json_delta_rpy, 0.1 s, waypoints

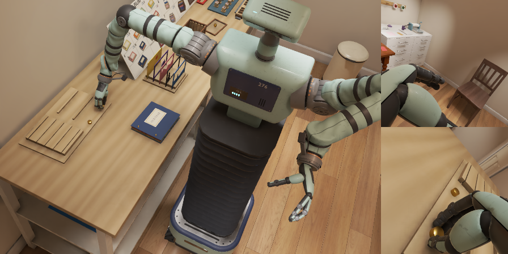R 91 -627 21, 0 -1 -100, 100 1 0, 12, tips 13 26 105, 21 50 106, 6 51 106. L 497 205 498, 68 -58 -44, -61 -78 9, 81, tips 13 10 103, 18 -89 104, 3 -89 105. Base. Camera 1059 99 1322, -62 -18 -76, -41 90 11

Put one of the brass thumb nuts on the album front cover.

{"right": {"position": {"x": -0.7, "y": 0.0, "z": 8.2}, "grip": 0.00, "thumb": {"thumb_x": 0.9, "thumb_y": 8.5, "thumb_z": -2.9}, "index": {"index_x": -1.0, "index_y": -3.0, "index_z": -1.0}, "middle": {"middle_x": -0.1, "middle_y": -3.0, "middle_z": -2.0}}, "left": {"position": {"x": -0.1, "y": 0.6, "z": 0.0}, "rotation": {"roll": 0.0, "pitch": 0.1, "yaw": 0.0}}, "base": {"forward": -0.2, "left": -0.1, "turn_left": 0.1}}
